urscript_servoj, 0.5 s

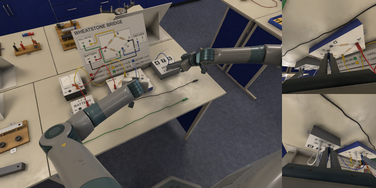R joints 69 53 -93 97 45 -33 41, 745 -268 90, 64 31 -70, -43 90 0, 11. L joints 64 22 -88 94 28 -53 57, 726 -30 72, 61 -35 -71, 50 86 0, 11. Torso joints 833. Base. Camera 171 249 828, 51 -29 -81, -46 -89 3
servoj([1.2023, 0.9172, -1.6157, 1.7008, 0.7768, -0.5776, 0.7184]) # right
rq_move(233) # right
servoj([1.1168, 0.3898, -1.5429, 1.6434, 0.4970, -0.9332, 0.9931]) # left
rq_move(233) # left
set_torso([0.833])
set_base([0.000, 0.000, 0.0000])

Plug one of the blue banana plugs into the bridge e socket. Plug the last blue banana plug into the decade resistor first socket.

servoj([1.1905, 0.9075, -1.6222, 1.6810, 0.7714, -0.5637, 0.7186]) # right
rq_move(255) # right
servoj([1.1063, 0.3835, -1.5491, 1.6211, 0.4884, -0.9162, 0.9929]) # left
rq_move(255) # left
set_base([0.000, 0.000, -0.0003])
